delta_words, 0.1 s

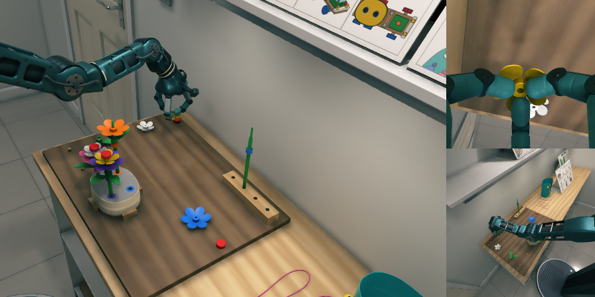R -113 733 1122, 0 100 1, -92 0 -39, 12, tips 0 -15 136, 13 7 136, -11 7 136. Base. Camera 1634, 4 61 80, 100 -7 0

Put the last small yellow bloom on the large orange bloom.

R left 1 up 25 near 1 close 12t500506496i492496494m507496494 B500500500
